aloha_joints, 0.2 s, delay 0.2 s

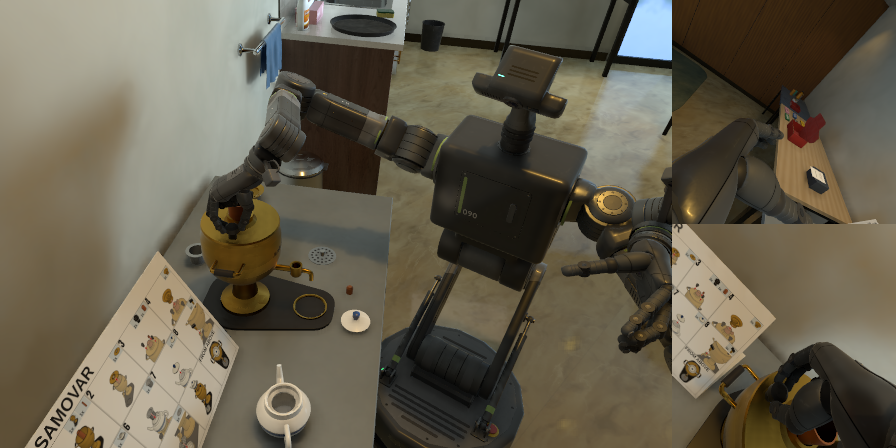R joints 141 66 -119 107 71 -94 85, 496 -423 284, 0 0 -100, 62 -78 0, 19, tips 15 29 124, 24 65 125, 7 62 124, -9 40 60, -21 40 54. L joints 67 46 -8 135 41 -97 117, 492 242 465, 73 -64 -24, -66 -75 -1, 96, tips 15 12 123, 21 -106 124, 4 -106 125, -13 -107 122, -28 -104 102. Torso joints 195. Base. Camera 1093 185 921, -69 -41 -60, -55 83 6
[1.168, 0.800, -0.142, 2.360, 0.715, -1.688, 2.041, 1.00, 0.015, 0.012, 0.123, 0.021, -0.106, 0.124, 0.004, -0.106, 0.125, -0.013, -0.107, 0.122, -0.028, -0.104, 0.102, 2.466, 1.158, -2.073, 1.864, 1.245, -1.639, 1.489, 0.20, 0.015, 0.029, 0.124, 0.024, 0.065, 0.125, 0.007, 0.062, 0.124, -0.009, 0.040, 0.060, -0.021, 0.040, 0.054, 0.195, 0.000, 0.000, 0.000]

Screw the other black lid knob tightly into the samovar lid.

[1.165, 0.800, -0.142, 2.361, 0.713, -1.686, 2.041, 1.00, 0.015, 0.012, 0.123, 0.021, -0.106, 0.124, 0.004, -0.106, 0.125, -0.013, -0.107, 0.122, -0.028, -0.104, 0.102, 2.469, 1.112, -2.102, 1.839, 1.262, -1.684, 1.604, 0.05, 0.018, 0.060, 0.111, 0.021, 0.048, 0.119, 0.006, 0.048, 0.118, -0.010, 0.040, 0.057, -0.021, 0.040, 0.053, 0.195, 0.000, 0.000, 0.000]
